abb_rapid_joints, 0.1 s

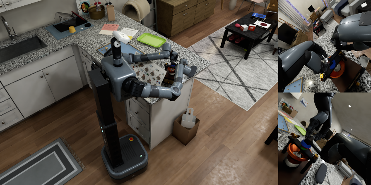R joints 60 26 -58 72 90 -19 -28, 710 109 210, 29 49 -82, 42 71 57, 0, tips 17 37 122, 24 49 123, 6 57 125, -13 41 58. L joints 40 30 -32 95 16 -92 58, 665 178 227, -1 1 -100, -94 -34 1, 27, tips 17 -25 124, 25 -68 124, 6 -69 124, -13 -40 67. Torso joints 841. Base. Camera -353 -1154 1494, 31 63 -71, 89 -46 -2
T_ROB_R: MoveAbsJ [59.7,26.5,-58.4,71.6,89.7,-18.9,-27.7], vmax, fine, tool0;
T_ROB_R: g_MoveTo 0.0;
T_ROB_R: Set_thumb [17.4,37.3,122.2];
T_ROB_R: Set_index [23.7,49.4,122.9];
T_ROB_R: Set_middle [5.6,57.2,125.2];
T_ROB_R: Set_ring [-13.3,40.8,58.1];
T_ROB_L: MoveAbsJ [40.3,30.1,-32.4,94.8,16.1,-92.1,58.2], vmax, fine, tool0;
T_ROB_L: g_MoveTo 26.6;
T_ROB_L: Set_thumb [16.8,-25.3,123.6];
T_ROB_L: Set_index [25.4,-68.1,124.4];
T_ROB_L: Set_middle [5.6,-68.7,124.2];
T_ROB_L: Set_ring [-13.1,-40.4,66.5];
Set_torso [841.0];
Set_base [0.0,0.0,0.0];

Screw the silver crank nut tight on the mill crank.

T_ROB_R: MoveAbsJ [59.7,26.3,-58.4,71.5,89.7,-18.7,-27.8], vmax, fine, tool0;
T_ROB_R: Set_thumb [18.1,47.0,118.7];
T_ROB_R: Set_index [23.7,46.4,121.9];
T_ROB_R: Set_middle [5.6,46.2,120.2];
T_ROB_R: Set_ring [-13.2,41.0,57.8];
T_ROB_L: MoveAbsJ [42.1,26.5,-33.3,91.2,10.4,-98.2,68.4], vmax, fine, tool0;
T_ROB_L: g_MoveTo 27.1;
T_ROB_L: Set_thumb [17.0,-25.3,123.7];
T_ROB_L: Set_index [25.4,-69.0,124.4];
T_ROB_L: Set_ring [-13.3,-40.4,66.7];
Set_base [0.1,0.0,0.0];
